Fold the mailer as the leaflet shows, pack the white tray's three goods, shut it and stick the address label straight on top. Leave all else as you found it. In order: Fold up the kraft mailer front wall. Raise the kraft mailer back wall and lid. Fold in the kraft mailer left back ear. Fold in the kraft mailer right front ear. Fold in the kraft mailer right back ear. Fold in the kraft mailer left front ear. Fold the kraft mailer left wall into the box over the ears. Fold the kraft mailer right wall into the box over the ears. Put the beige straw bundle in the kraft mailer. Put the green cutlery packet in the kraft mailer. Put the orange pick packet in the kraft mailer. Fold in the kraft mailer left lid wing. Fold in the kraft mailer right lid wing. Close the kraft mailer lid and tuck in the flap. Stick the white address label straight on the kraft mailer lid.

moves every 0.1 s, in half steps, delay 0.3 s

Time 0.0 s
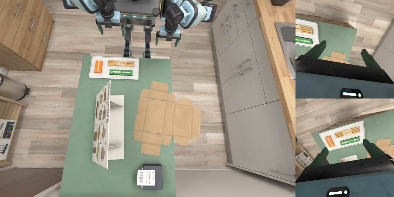C574 R458663389500600500600500494110e402644428 L538680387500600500600500494110e597655427

hold
R500496500 L500496500e498504494
R501484502e501486504 L500484500e498512484
R500472503e502472506 L500472503e495508479
R500460503e503460508 L500462503e495488489
R501452502e507454510 L500452500e494464499
R500444500498500501500e511450509 L500442500e492452506
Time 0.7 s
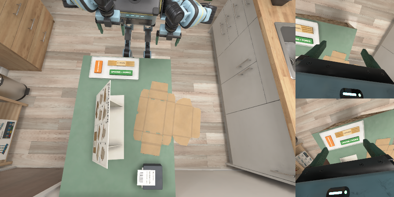C574 R458660390500600500600500494110e402641429 L538676388500600499600500494110e596656424

R500450500e509454509 L500450500e495454506
R500454500e506456508 L500454500497500500500e497456507
R500458500e505458506 L500458500e497458507
R500458500e505458506 L500458500500500500500e496458505
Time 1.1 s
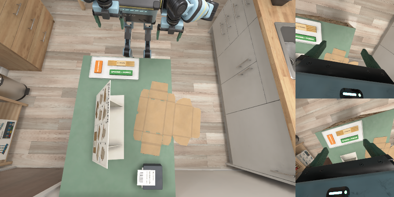C574 R458648390499600500600500494110e405631431 L538664388500600499600500494110e594647425

R500460500e503458508 L500460500e496460505
R500458500e505458506 L500458500e496458505
R500458500e505460506 L500458500e496458505
R500460500e504460505 L500460500e496460505
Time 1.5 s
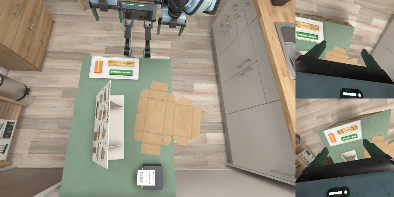C574 R458639390499600500600500494110e406621433 L538655388500600499600500494110e594638426

R499460498e504460505 L500462500e498460504
R500462497e502458506 L499464498e499458506
R500474497e498462504 L499472498e502462506
R500490497502500499500e497480502 L500488497e501476502
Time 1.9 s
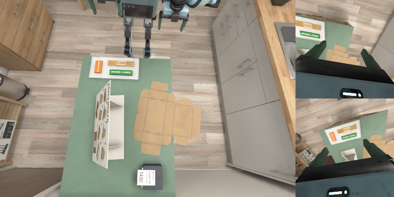C574 R458629390500600500600500494110e407612434 L538646388500600499600500494110e593628427

R499500496 L500500497503500500500
hold
hold
L501496502
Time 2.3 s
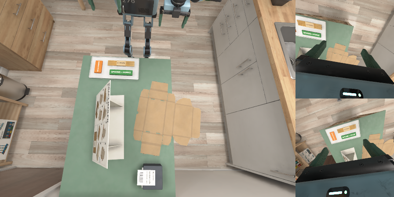C574 R458627389500600501600500494110e407607434 L538643388500600500600500494110e593623428

hold
hold
B500501499
B500503498
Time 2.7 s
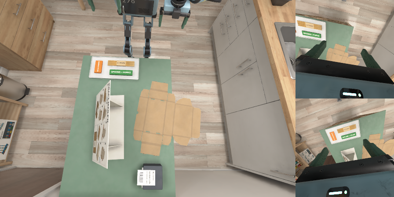C574 R458626389500600500600500494110e407607434 L538642388500600500600500494110e593623428

B500505497
B501507495
B501509494
B501511493
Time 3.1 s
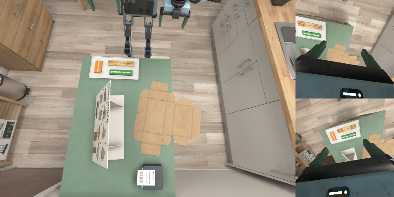C574 R459626389500600500600500494110e407607435 L538642387500600500600500494110e594623427

B501512492
B501514491
B501516490
B502517488
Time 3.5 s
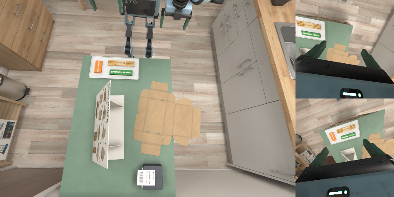C574 R461626389500600500600500492110e410607435 L540642385500600500600500492110e597623424

B502519487
B502520486
B502522486
B502524485
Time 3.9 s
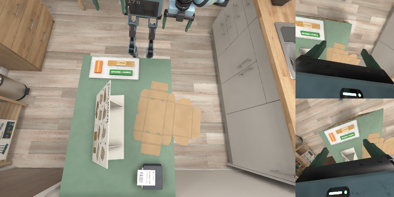C574 R464626389500600500599500488110e415607437 L543642382500600500599500488110e601623419

B502525483
B502526482
B503528481
B503529481
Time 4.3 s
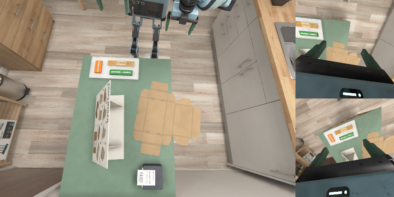C574 R469626389500600500599500484110e422607439 L547642378500600500599500483110e607623412

B503530480
B503532479
B503533478
B503533478
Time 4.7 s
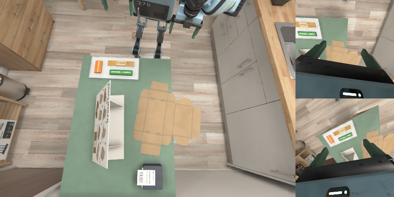C574 R475626388500600500597500477110e431607441 L553642372500600500597500477110e613623403

B504534477
B504535476
B503537475
B503537476
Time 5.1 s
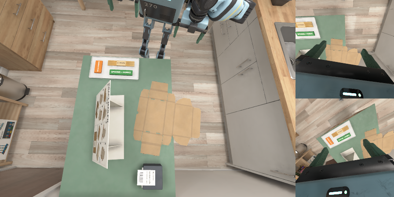C574 R480626387500600500596500471110e441607443 L557642367500600500596500471110e620623392

B504538475
B504538474
B504538474
B504539474
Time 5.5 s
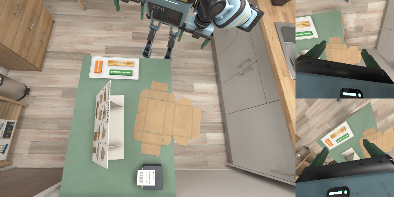C574 R487626385500600500593500464110e452607444 L562642359500600500593500464110e627623380

B504540474
B504540474
B504540473
B504540473
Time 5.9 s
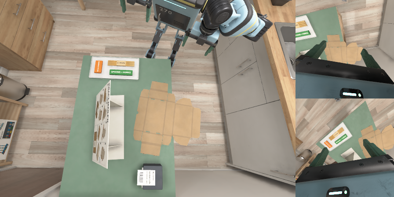C574 R495626382500600500590500455110e464607444 L568642349500600500589500455110e634623366

R498500501 B504540473
B504540474
B504540473
B504540473
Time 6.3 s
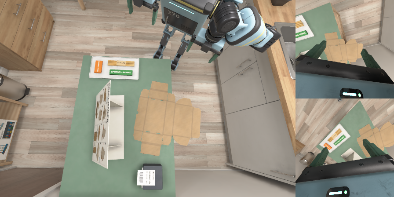C574 R502626380500600500586500449110e476607443 L571642341500600500586500449110e639623351

B504539474
B504539474
B504538474
B504538474
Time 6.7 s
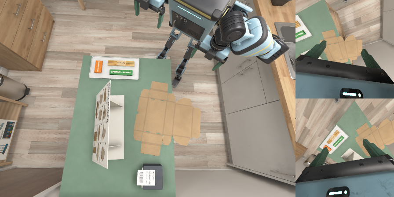C574 R508626376500600500582500442110e488607441 L575642332500600500581500442110e643623336

B504538475
B504537476
B504535477
B503535477
